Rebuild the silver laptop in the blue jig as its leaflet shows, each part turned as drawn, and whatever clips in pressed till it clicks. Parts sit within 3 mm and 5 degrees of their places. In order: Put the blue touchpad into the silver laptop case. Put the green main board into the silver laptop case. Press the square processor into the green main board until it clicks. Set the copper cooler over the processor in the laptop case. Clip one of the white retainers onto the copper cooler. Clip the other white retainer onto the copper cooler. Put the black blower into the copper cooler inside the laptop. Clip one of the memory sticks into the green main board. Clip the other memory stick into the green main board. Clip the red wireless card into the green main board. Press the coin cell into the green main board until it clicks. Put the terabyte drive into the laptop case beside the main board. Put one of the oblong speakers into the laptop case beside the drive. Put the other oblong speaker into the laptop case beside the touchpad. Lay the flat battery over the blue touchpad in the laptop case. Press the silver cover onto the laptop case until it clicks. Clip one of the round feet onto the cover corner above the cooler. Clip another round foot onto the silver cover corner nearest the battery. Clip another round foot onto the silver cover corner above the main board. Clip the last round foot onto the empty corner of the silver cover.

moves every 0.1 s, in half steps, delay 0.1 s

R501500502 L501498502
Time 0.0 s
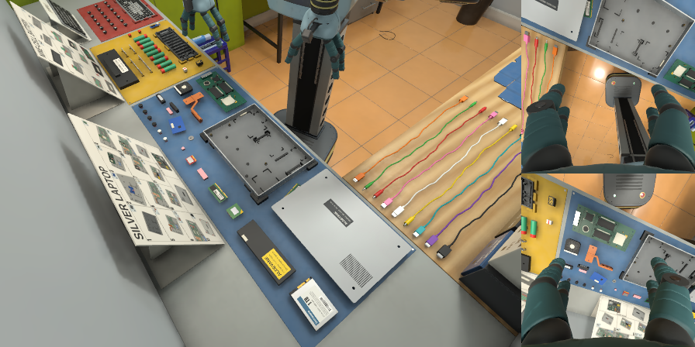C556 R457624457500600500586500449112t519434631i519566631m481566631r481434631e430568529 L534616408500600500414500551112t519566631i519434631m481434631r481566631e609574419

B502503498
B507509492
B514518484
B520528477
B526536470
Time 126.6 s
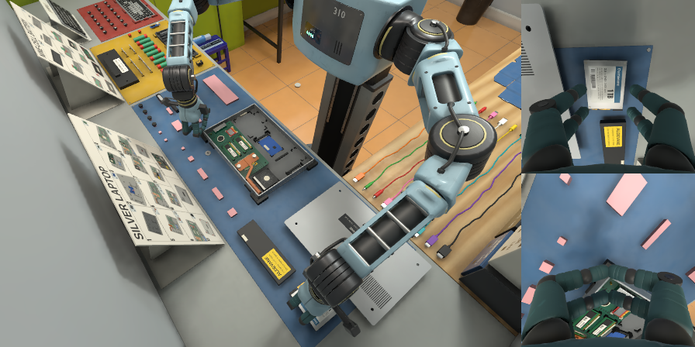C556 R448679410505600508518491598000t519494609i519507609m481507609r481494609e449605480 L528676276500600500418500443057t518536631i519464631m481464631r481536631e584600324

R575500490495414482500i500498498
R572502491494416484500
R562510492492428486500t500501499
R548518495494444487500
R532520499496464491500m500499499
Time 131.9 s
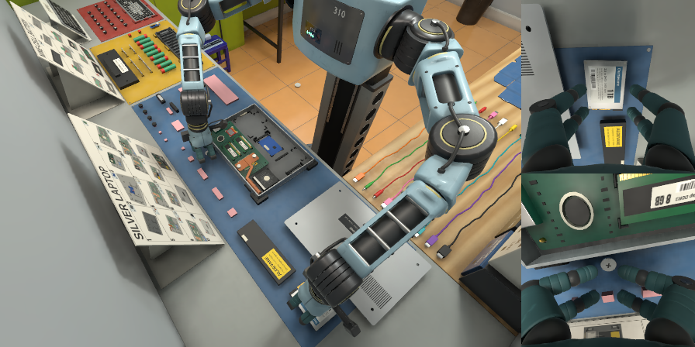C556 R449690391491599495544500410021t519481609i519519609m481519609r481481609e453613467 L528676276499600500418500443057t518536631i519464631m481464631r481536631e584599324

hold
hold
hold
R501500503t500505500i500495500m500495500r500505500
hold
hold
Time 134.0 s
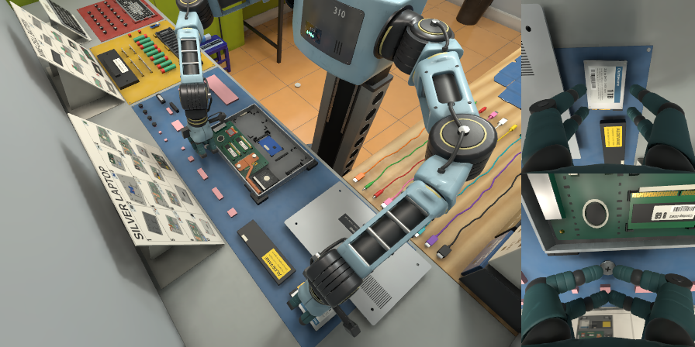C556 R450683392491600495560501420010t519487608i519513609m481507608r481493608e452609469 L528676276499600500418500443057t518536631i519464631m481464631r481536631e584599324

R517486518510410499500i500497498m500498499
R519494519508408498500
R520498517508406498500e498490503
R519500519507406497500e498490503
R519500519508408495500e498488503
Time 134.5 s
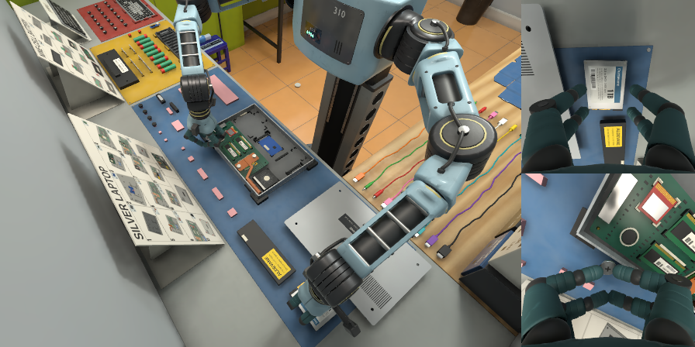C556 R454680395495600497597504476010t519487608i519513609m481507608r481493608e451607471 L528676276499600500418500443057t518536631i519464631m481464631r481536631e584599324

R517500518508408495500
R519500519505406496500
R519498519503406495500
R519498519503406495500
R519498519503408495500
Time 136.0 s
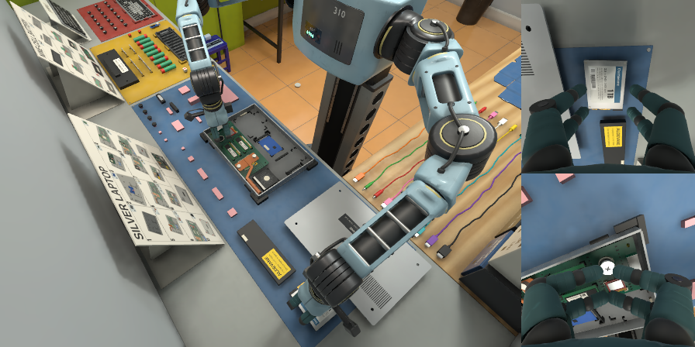C556 R466680406507600505468498595010t519487608i519513609m481507608r481493608e449604476 L528676276499600500418500443057t518536631i519464631m481464631r481536631e584599324

R508520510498460496500
R506516506498478499500
R502510504t500501500i500496497
hold
hold
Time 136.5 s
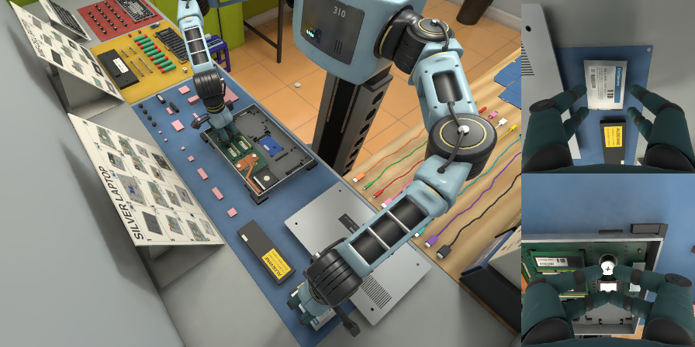C556 R468684407508599506441500581010t519487609i519513609m481507608r481493608e450605476 L528676276499600500418500443057t518536631i519464631m481464631r481536631e584599324

hold
L501492506
L500484512
L492482535502500501500
L484484563505500503500
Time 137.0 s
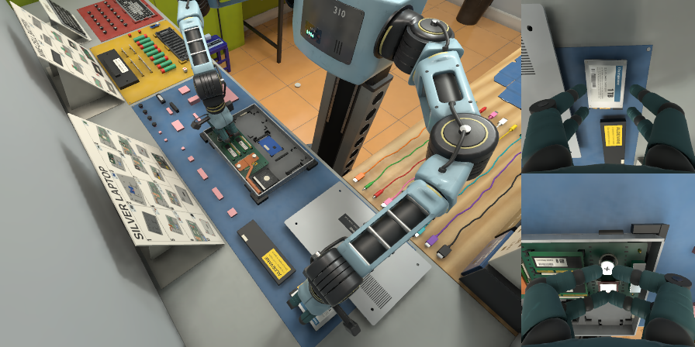C556 R468684407508599506441500581010t519486609i519512608m481507608r481493608e450605476 L528675276499600500418500443057t518536631i519464631m481464631r481536631e585599324

L472490601508500505500
L464492628510500506500
Re500500500 L458496649512500507500e523490501
L457496655514500509500e513490501
L457496657516500508500
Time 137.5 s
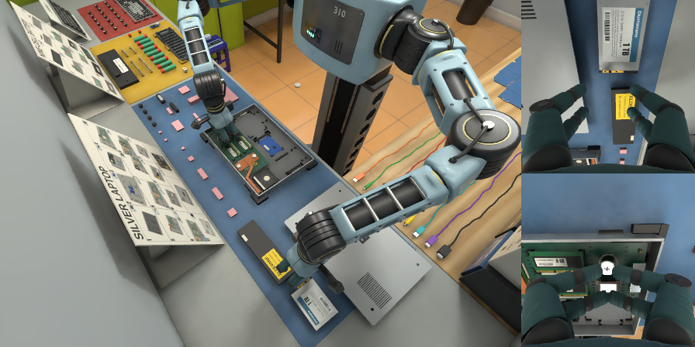C556 R468684407508599506441500581010t519486609i519512608m481507608r481493608e450605476 L521673298496600505418499443057t518536631i519464631m481464631r481536631e592597324

L457496657516502508500
L459496659515502510500
Rt500503498i500498499r500502499 L456498659515500510500
L456498659515500510500
L456498659515500510500e450500504
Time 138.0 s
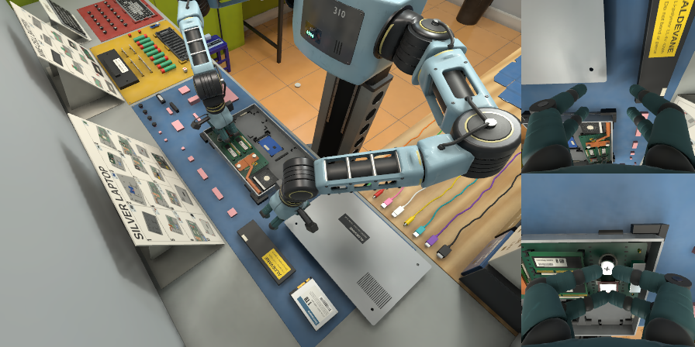C556 R468684407508599506441500581010t519486609i519512608m481507608r481493608e450606476 L511672332489598515417499444057t518536631i519464631m481463631r481536631e591596324

L456498659515500510500
L457496657514500509500
L457496657514500509500
L459498654514500509500
L464504638514500509500
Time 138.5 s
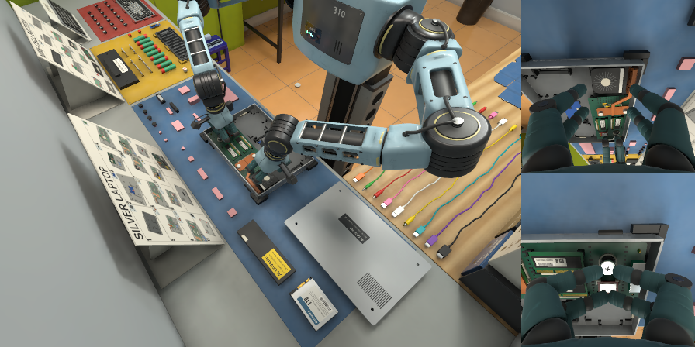C556 R468684407508599506441500581010t519487609i519513609m481507608r481494608e450606476 L501672366483596523418499443057t518536631i519464631m481463631r481536631e578596325

L469508616512500507500e433512519
L480510577e453508515
L489510543505502503500
L495508518
L500504507
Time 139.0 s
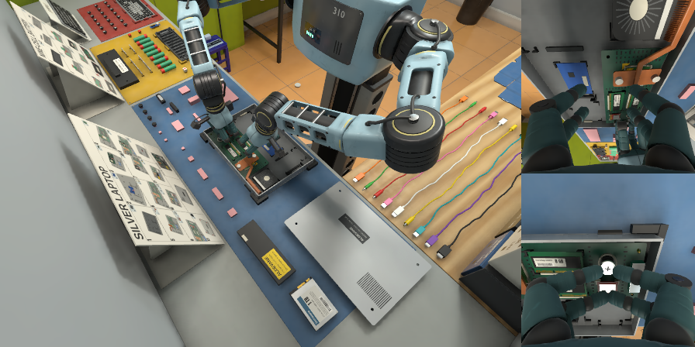C556 R468684407508600505441501581010t519487609i519513609m481507608r481494608e450606476 L495673388479593530418500443057t518536631i519464631m481463631r481536631e565599329

hold
hold
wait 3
L503500499
hold
L503500499
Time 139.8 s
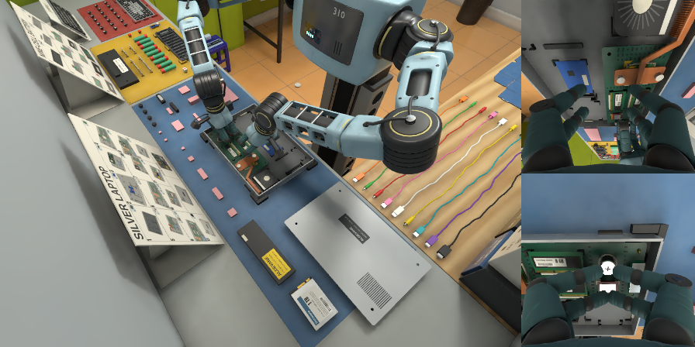C556 R468684407508599505441501581010t519487609i519513609m481507608r481494608e450606476 L495674389479593531417500444057t518536631i519464631m481463631r481536631e565599329

hold
hold
L502506501500498500500
L501512503502498501500
L501516503
L501516503
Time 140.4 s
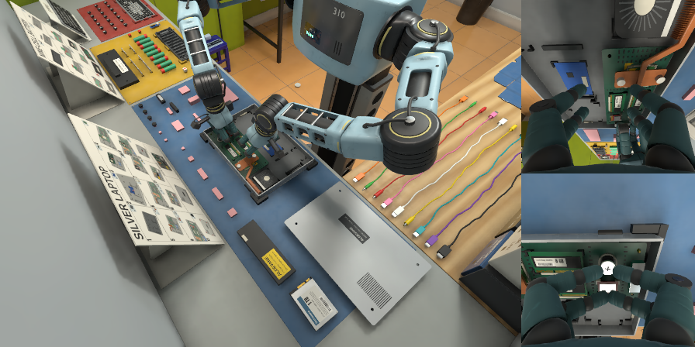C556 R468684407508600505441501581010t519487609i519513609m481507608r481494608e450606476 L495676389479593531418500443057t518536631i519464631m481463631r481536631e565600329

L503512502
L505510503
L507506504
L507504504
L507502504
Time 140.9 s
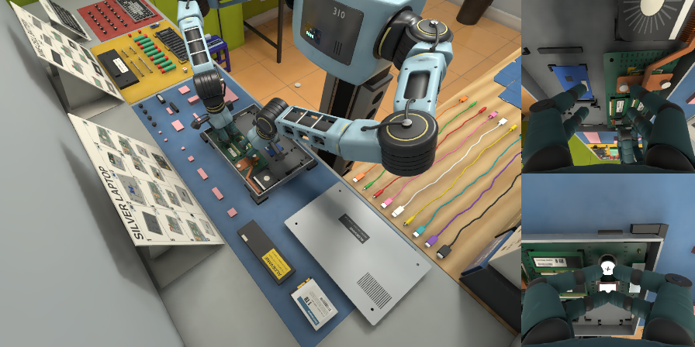C556 R468684407508600505441501581010t519487609i519513609m481507608r481494608e450606476 L495678389479593531418500443057t518536631i519464631m481463631r481536631e565601329

hold
L504500505
hold
hold
hold
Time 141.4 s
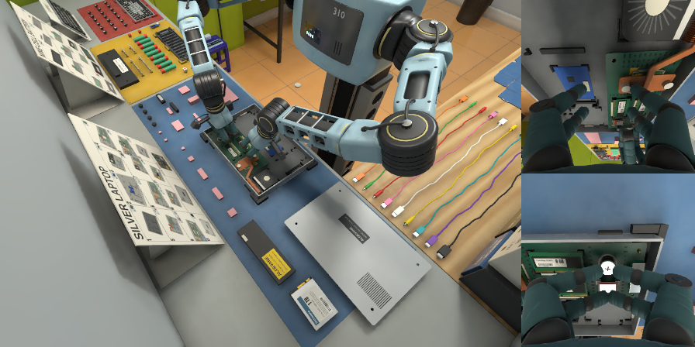C556 R468684407508599505441501581010t519487609i519513609m481507608r481494608e450606476 L496678390478593531418500443058t518537631i519464631m481463631r481536631e565601329

L503500502
hold
L505500503
hold
L503500502
hold
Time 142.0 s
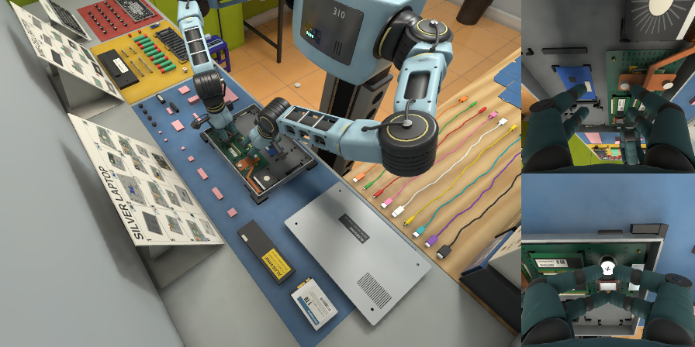C556 R468684407508600505441501581010t519487609i519513609m481507608r481494608e450606476 L497679390479593531418500443057t518537631i519464631m481463631r481536631e565601329

hold
L500496500
L500492500
L498484499
L503478495
L508468479498500499500
L514464455495500497500
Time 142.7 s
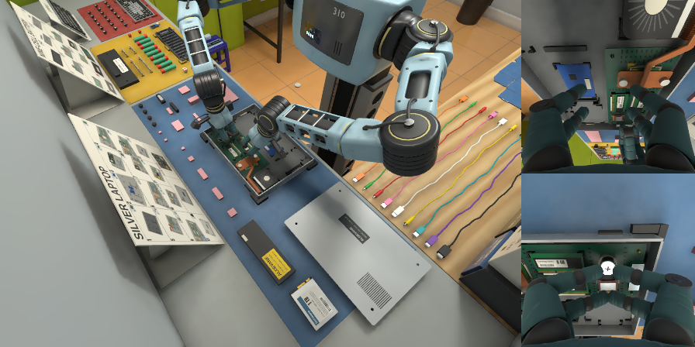C556 R468684407508599505441501581010t519487609i519513609m481507608r481494608e450606476 L496676390479592531418500443057t518537631i519464631m481463631r481536631e566601329

L523472422493500496500
L531486394492500495500e564484481
L538496373490500494500e570488483
L542500363489500491500e570490487
L544502360488500490500e565494491
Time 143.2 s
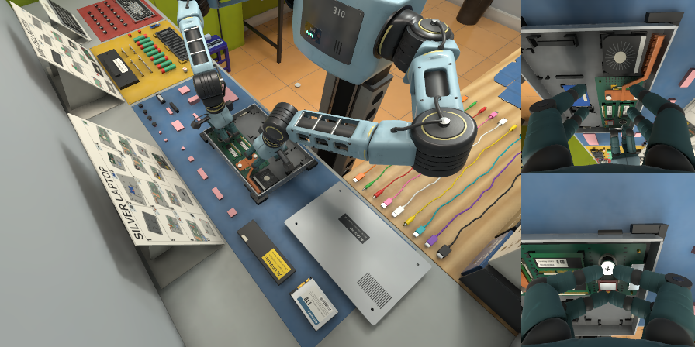C556 R468684407508599505441501581010t519487609i519513609m481507608r481494608e450605476 L501672372481594527418500443057t518537631i519464631m481463631r481536631e578597325

L544502360486500491500e556496498
L542502359486500491500e548496499
L542502359486500491500e540496500
L542502359486500491500e531498500
L542502359486500491500
